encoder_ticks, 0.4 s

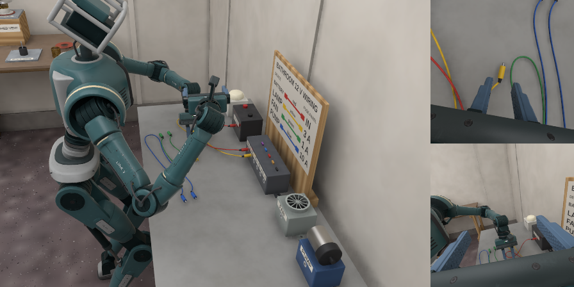R joints 33 44 12 111 -53 84 -35, 389 -222 412, 12 99 -7, 99 -11 5, 110. L joints 60 32 -74 109 -106 73 -17, 398 7 72, 0 -44 -90, -100 -3 2, 32. Torso joints 384. Base. Camera 167 -1312 957, 19 81 -56, 98 -21 3
2425,2545,2185,3311,1441,3000,1649,110,2734,2410,1208,3291,845,2878,1860,32,384,0,0,2048

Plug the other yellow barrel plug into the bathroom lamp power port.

2425,2545,2185,3311,1441,3000,1649,110,2694,2366,1173,3229,792,2832,1843,21,384,0,0,2048
